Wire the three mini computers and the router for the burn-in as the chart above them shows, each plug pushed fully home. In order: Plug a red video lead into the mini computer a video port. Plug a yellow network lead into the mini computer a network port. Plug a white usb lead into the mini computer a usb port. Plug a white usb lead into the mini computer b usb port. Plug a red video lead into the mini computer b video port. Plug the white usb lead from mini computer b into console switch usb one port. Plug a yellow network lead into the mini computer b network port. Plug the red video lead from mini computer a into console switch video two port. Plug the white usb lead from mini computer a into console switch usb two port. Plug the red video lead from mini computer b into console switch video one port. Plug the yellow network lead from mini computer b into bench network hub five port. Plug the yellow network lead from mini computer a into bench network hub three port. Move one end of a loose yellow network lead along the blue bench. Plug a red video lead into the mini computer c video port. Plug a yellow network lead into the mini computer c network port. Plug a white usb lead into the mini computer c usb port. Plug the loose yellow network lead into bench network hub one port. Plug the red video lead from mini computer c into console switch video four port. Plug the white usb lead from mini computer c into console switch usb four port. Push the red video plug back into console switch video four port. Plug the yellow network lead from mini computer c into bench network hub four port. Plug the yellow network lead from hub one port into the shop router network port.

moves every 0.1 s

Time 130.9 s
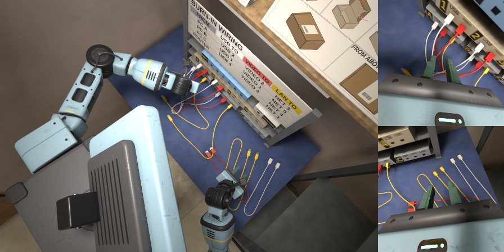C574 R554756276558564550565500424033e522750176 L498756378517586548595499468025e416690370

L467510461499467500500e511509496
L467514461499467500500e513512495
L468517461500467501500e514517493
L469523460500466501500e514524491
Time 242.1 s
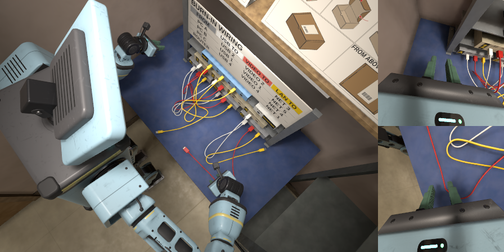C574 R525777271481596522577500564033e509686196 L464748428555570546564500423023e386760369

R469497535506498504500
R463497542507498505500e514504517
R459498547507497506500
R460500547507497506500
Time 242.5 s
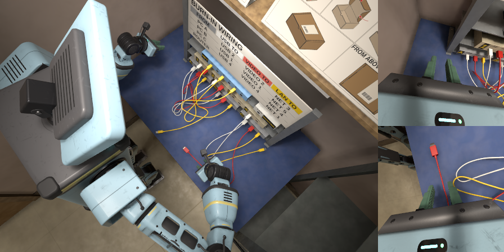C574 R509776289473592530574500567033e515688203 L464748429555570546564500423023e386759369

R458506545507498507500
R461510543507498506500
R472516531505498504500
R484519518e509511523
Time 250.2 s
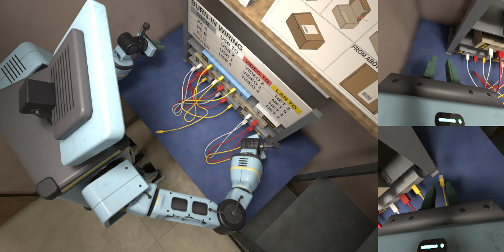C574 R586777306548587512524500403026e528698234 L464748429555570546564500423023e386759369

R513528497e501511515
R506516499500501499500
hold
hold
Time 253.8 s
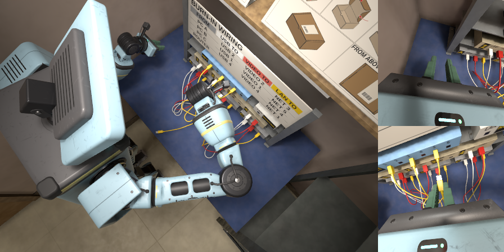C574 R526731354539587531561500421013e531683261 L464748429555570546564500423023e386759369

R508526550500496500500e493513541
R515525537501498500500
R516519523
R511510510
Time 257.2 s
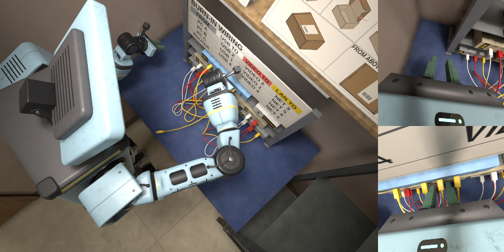C574 R538740372536587535566502425024e528689276 L464748429555570546564500423023e386759369

R480488486500498500500
R467486479500487500503
R457489475500476500500e507493467
R455496475500469500500e506496466
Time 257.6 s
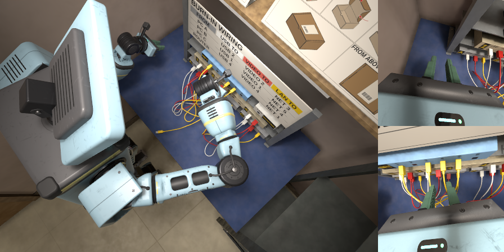C574 R526735364530586541579502438027e530686267 L464748429555570546564500423023e386759369

R456503478500467500500e504500469
R458510480499466500500e502504473
R461512482499466500500e500504477
R463515483500466501500e500505481
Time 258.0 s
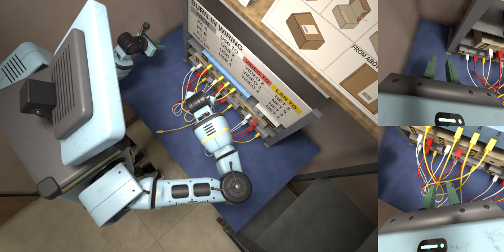C574 R508738355508586550599501483027e531687255 L464748429555570546564500423023e386759369

R464517484500467501500e500506485
R465519484500467500500e499508490
R466518485500466500500e498507493
R467521485500467500500e499508498
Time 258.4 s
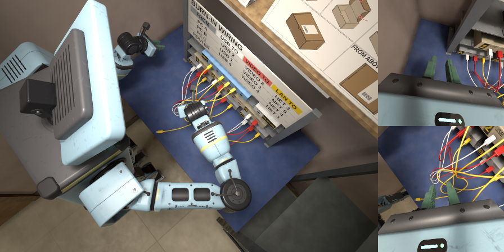C574 R493746348483587547595501532027e531690250 L464748429555570546564500423023e386759369

R468523485500467500500e499509502
R469524485500466500500e499511506
R470524486501466500500e498511510
R470527485500467500500
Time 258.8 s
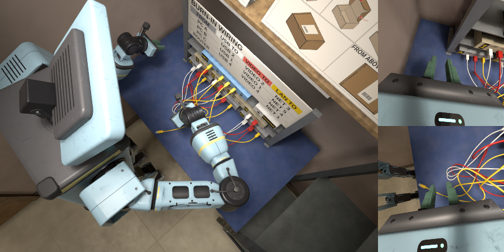C574 R480756341463586534568500573027e531694253 L464748428555570546564500423023e386759369

R472527485500467500500
R473528485500466500500
R474530486500466500500
R475533486500467500500e493517526
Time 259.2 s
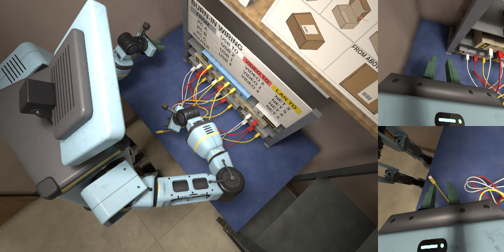C574 R468768335451587512525501597027e529702261 L464748428555570546564500423023e386759369

R477535487501469500500e492517527
R483532490501479500500
R490527494500491500500
R496515497500497499500
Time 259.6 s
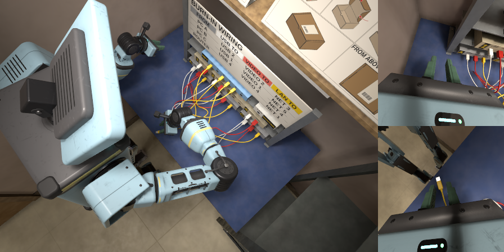C574 R461781331450586497494500600027e526709269 L464748429555570546564500423023e386759369

R498506499
hold
hold
R500507498500497500500
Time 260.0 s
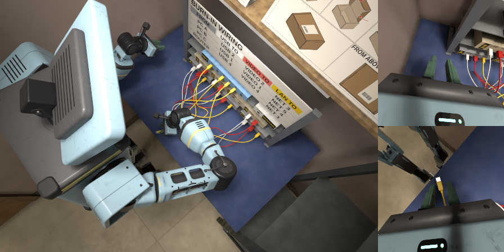C574 R460783330450587496492500600027e525710270 L464748429555570546564500423023e386759369

R499514497500494500500
R499516497500495500500
R500513498500497500500
R500509499
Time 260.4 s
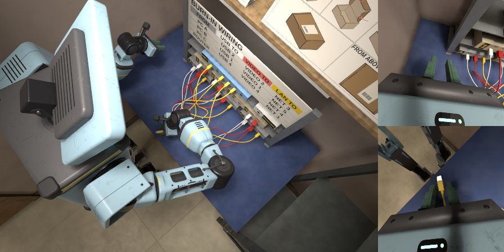C574 R460789329450587493486500599027e524713271 L464748429555570546564500423023e386759369

R500505500500500500473
hold
hold
hold
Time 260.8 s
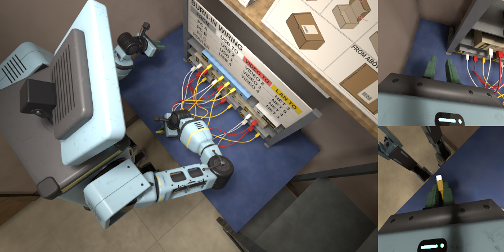C574 R460790329450587493486500599013e523713271 L464748428555570546564500423023e386759369

R500498500
R501487500
R503472500500502500500e507483495
R510458499500511500500e512474482
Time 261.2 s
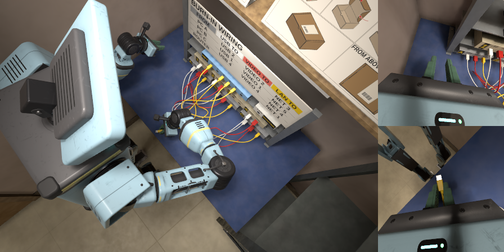C574 R460784329451587494487500599013e525710270 L464748429555570546564500423023e386759369

R518450498500522500500e514471467
R524452497500529501500e513473457
R528458497500532501500e509475454
R531464496500533501500
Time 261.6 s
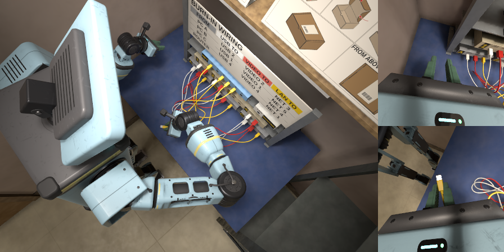C574 R470765328452587513526500597013e530698253 L464748428555570545564500423023e386759369

R533468497500533500500
R534473496500533500500
R535476496500533500500
R537478496500533500500
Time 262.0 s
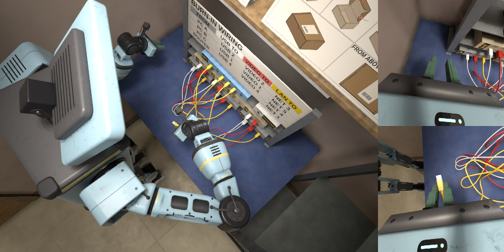C574 R485752327464586535569500573013e529691235 L464748429555570546564500423023e386759369

R539481496500533500500
R540482496500533500500
R541484496500534500500e493490479
R541485496499533500500e495490484
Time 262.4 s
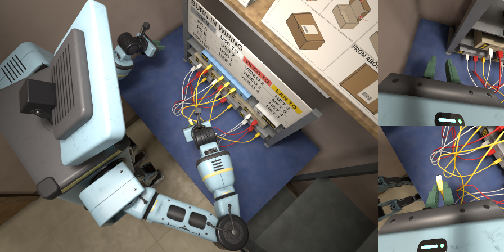C574 R502744325485586548595500531013e526687223 L464748428555570546564500423023e386759369

R542487496499533500500e496492488
R544489496500534500500
R545489497500534500500
R547492497500533500500
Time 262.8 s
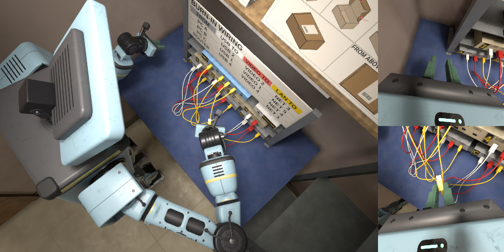C574 R520739324509587549598500482013e525684220 L464748428555570546564500423023e386759369

R548493499500533500500
R550496500500533500500
R553498503499533500500
R555502508499528500500e510499527
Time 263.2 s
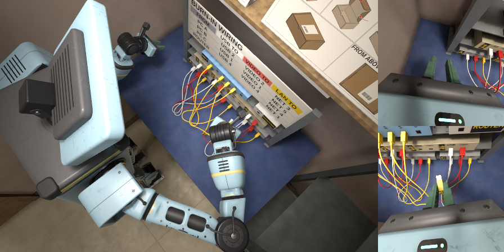C574 R539737324528587541582501443013e527685225 L464748428555570546564500423023e386759369

R554506514500522499500e510500530
R543509516500512499500e507502527
R529508514500504499500
R514505508
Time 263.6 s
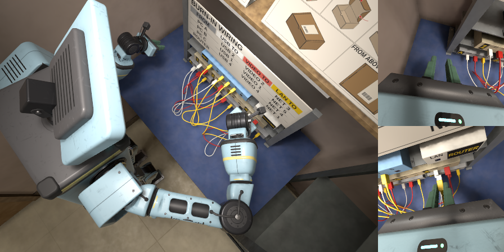C574 R561740331539587532563500423013e530685236 L464747429555570546564500423023e386759369

R504503503
hold
hold
R505500503501499501500
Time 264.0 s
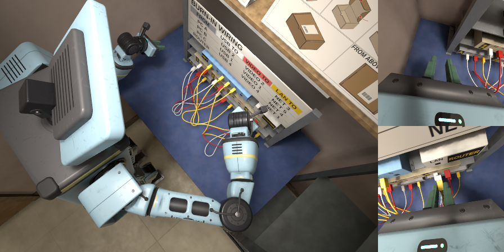C574 R562741332539586532564500423013e530686237 L464748428555570546564500423023e386759369

R511501505501498501500
R512501506
R510501507
R507500506
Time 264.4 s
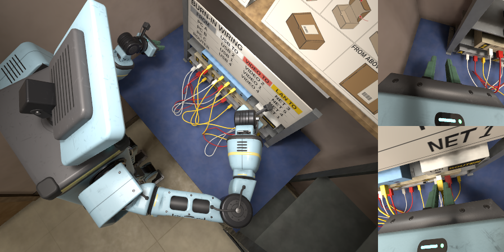C574 R566741334537587533565501424013e530686240 L464748429555570546564500423023e386759369

R505500504
R504499503
R503500503
R504500504
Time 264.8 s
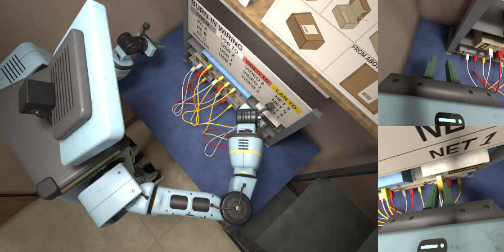C574 R568741335537586533565501424013e531686241 L464748428555570546564500423023e386759369

R506501505
R507501507
R508501507
R509501508
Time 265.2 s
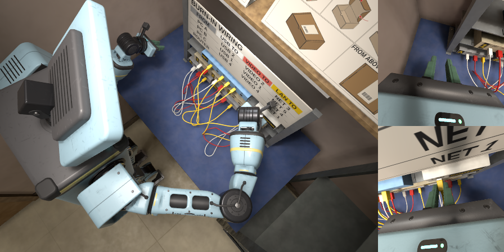C574 R570741337537587533565501424013e531686244 L464748428555570546564500423023e386759369

R510501509
R508501507
hold
hold
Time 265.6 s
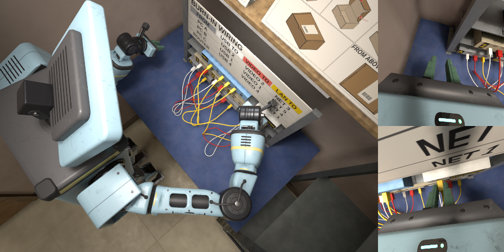C574 R570741337536588532565501424013e531686245 L464747428555570546564500423023e386759369

R503501503
R499501500502500499511
R498501499
hold
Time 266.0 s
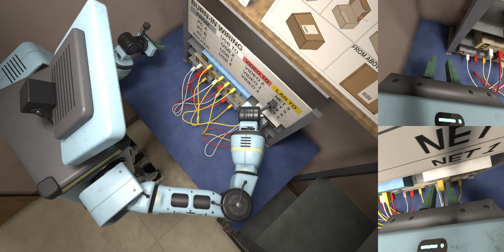C574 R570741337537587533565502424024e531687243 L464748429555570546564500423023e386759369

hold
R498499498
R491493493
R480485485e498491480
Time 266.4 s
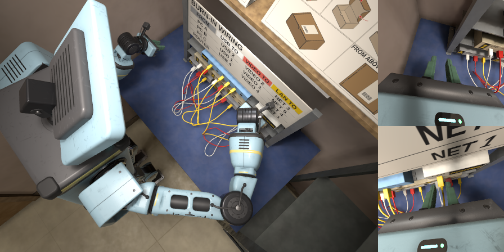C574 R567739335537587534565502424024e531686241 L464748429555570546564500423023e386759369

R466480477501500498500e495489469
R455482473502500496500e492493464
R448489474504500494500e489498464
R446502478505501493500e490504471
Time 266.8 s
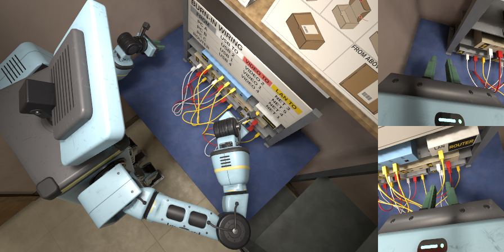C574 R547733324543582538565501424024e528683227 L464747428555570546564500423023e386759369

R447518485506501491500
R451530492506501490500
R462529498506501492500
R475523502505500495500
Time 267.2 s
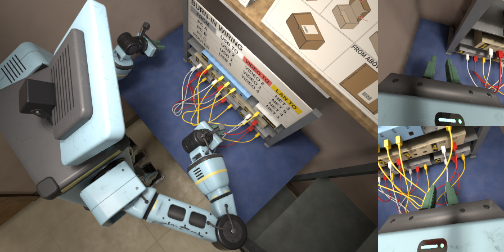C574 R529743321553572544564500423024e526690224 L464748429555570546564500423023e386759369

R488514502503500497500
hold
hold
hold
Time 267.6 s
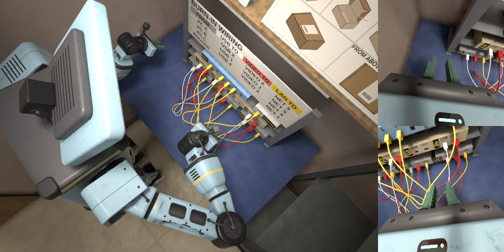C574 R527745321555570545564501423024e526693225 L464748429555570546564500423023e386759369

hold
hold
hold
hold
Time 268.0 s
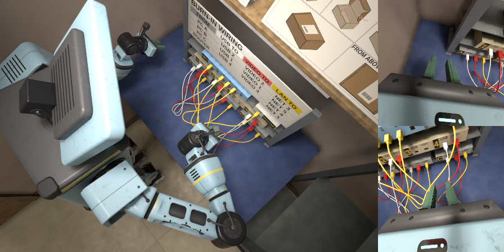C574 R527745321554570545564501423024e526693225 L464748429555570546564500423023e386759369

hold
hold
hold
hold
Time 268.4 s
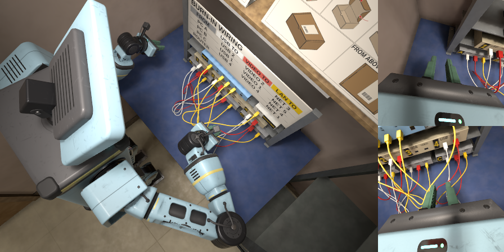C574 R527745321554571545564501423024e526693225 L464748429555570546564500423023e386759369

done
